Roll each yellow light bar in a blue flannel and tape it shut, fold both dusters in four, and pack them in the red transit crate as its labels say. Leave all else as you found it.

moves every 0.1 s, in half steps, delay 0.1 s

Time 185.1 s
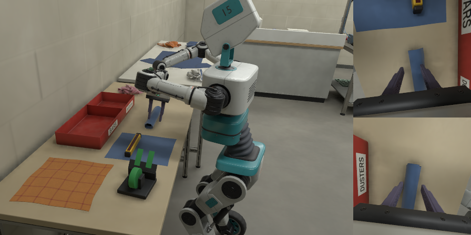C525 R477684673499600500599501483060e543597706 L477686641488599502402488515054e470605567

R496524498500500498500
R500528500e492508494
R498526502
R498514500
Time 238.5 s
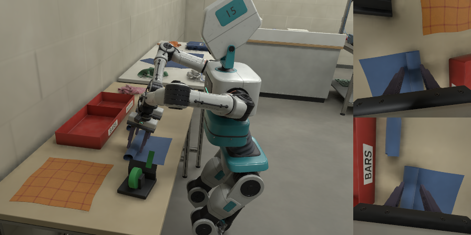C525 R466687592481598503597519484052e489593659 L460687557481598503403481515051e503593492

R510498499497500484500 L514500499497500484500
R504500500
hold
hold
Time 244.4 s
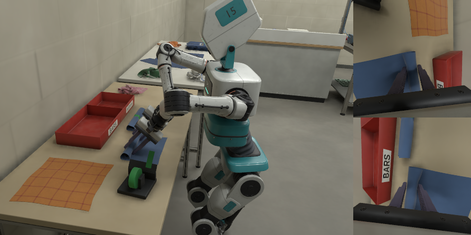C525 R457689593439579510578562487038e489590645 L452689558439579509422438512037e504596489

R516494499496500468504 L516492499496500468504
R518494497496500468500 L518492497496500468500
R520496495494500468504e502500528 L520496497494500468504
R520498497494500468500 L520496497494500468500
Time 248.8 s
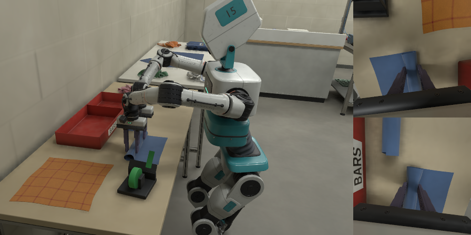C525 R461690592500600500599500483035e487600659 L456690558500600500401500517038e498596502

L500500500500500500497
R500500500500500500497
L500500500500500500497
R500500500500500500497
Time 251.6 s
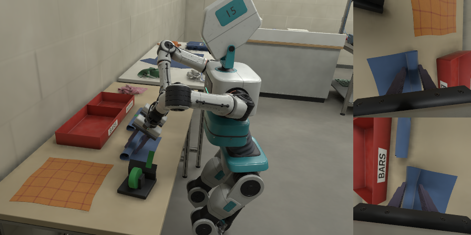C525 R460688593453588507587548486046e490587650 L455688558453588507413452514046e505593490

R520494497496500468504 L518494499496500468504e499488510
R520494497496500468500 L520494499496500468500
R520496497494500468503 L522498497494500468503
R520498497494500470500 L522500497494500470500
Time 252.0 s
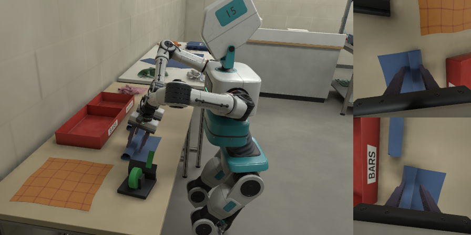C525 R464687592476597504596524485053e490589657 L459687557476597504404475515053e504591492

R520500497496500474500 L520500497496500474500
R512500497497500486500 L512500499499500484500
L504500500
R500500500500500500500
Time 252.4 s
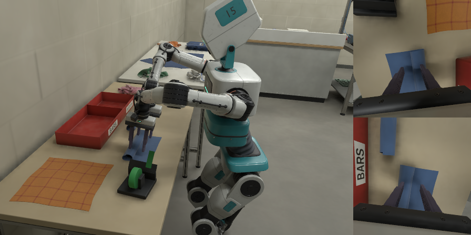C525 R467686591488599501598512484053e489592659 L461687557488599502402488516053e502592494

hold
hold
hold
R496492502 L496492500
R490484503500500496505 L490484501500500496505
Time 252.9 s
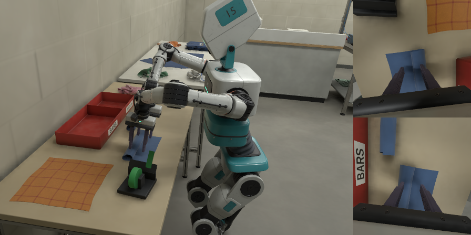C525 R467686591488599502598512485053e489592659 L461686557488599502402488516053e503592494

R482486503499500490500 L482486503497500490500
R478494503497502486509e498508500 L478494505497502486509
R478502503497502486500 L476502505497502488500
R482506503497500490500 L480506503497500490500
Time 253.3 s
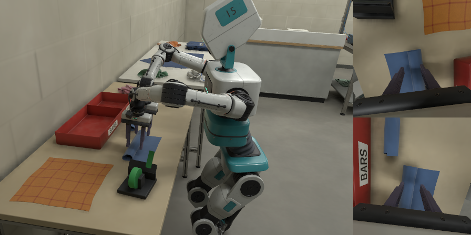C525 R463684592496600500599504484062e489594659 L457684557496600501401496516061e500594498

R490514501500500494500 L490514503500500492500
R496520500 L496520500e494508508
R500526500 L498524500
R500524500 L498524500
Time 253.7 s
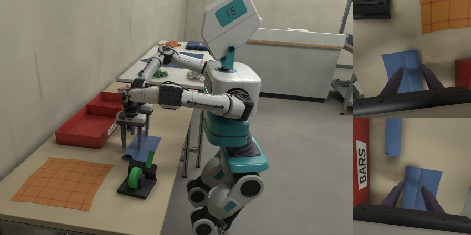C525 R461688592500600500599500484062e488597658 L455688558500600500401500516062e498597501

R500514500 L500516500
hold
R500500500
R500500500500500500497 L500500500500500500497
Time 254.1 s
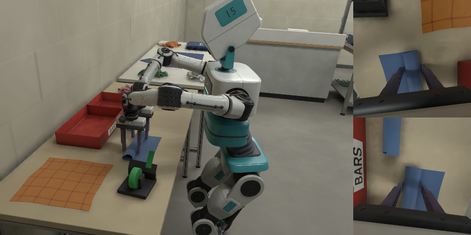C525 R461690592500600500599500484062e488598658 L455690558500600500401500516062e498598501

hold
R500500500
hold
R500500500500500500497
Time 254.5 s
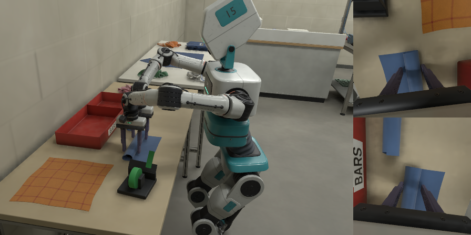C525 R461690592500600500599500484059e488598658 L455690558500600500401500516059e498598501

L500500500500500500497
R500500500500500500497
L500500500500500500497
R500500500500500500497
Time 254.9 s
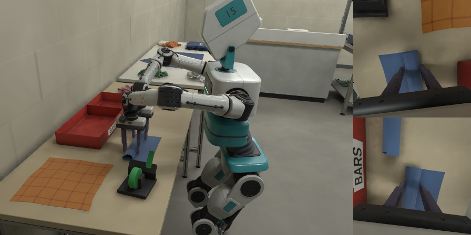C525 R461690592500600500599500484053e488598658 L455690558500600500401500516053e498598501

L500500500500500500497
R500500500500500500497
L500500500500500500497
R500500500500500500497
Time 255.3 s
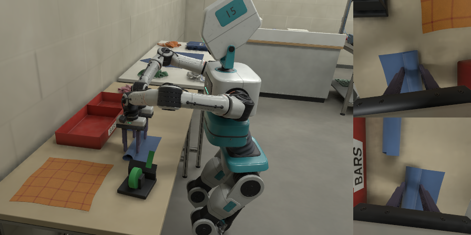C525 R461690592500600500599500484047e488598658 L455690558500600500401500516047e498598501

L500500500500500500497
R500500500500500500497
L500500500500500500497
R500500500500500500497
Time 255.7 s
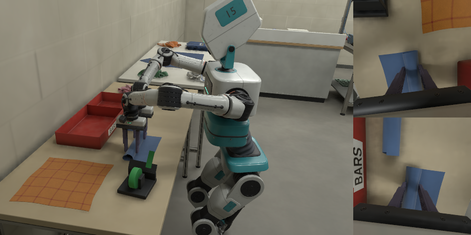C525 R461690592500600500599500484041e488598658 L455690558500600500401500516041e498598501

L500500500500500500497
R500500500500500500497
L500500500500500500497
R500500500500500500497
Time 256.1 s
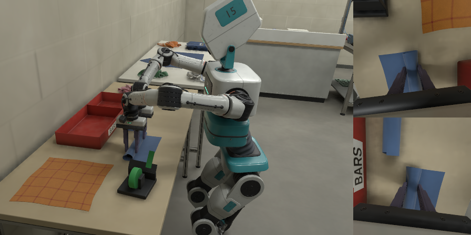C525 R461690592500600500599500484035e488598658 L455690558500600500401500516035e498598501

L500500500500500500497
R500500500500500500497
L500500500500500500497
R500500500500500500497
L500500500500500500497
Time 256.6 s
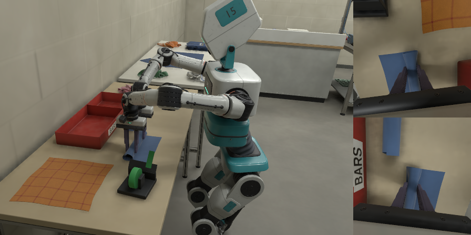C525 R461690592500600500599500483031e488598658 L455690558500600500401500517031e498598501

R500500500500500502500 L500500500500500502500
R496498500501500512500 L496498500501500514500
R494498500503500524500 L494498500503500524500
R494496500506500530500 L494496500506500530500
R492496500506500530500 L494496500506500530500
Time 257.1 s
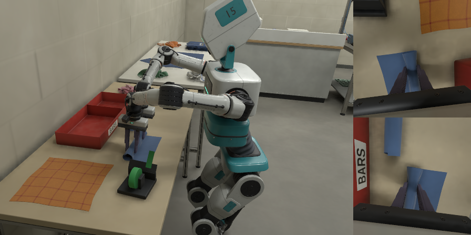C525 R460690593487599502598513484031e489594658 L454690558488599502402488516031e500595497

R492496502504498530500e507468484 L492496500504500530500e515478483
R492496502504498530500 L492496500504498530500e513480485
R494498502506500530500 L494496500506500530500e511488487
R494498502506500528500 L494498498506500528500
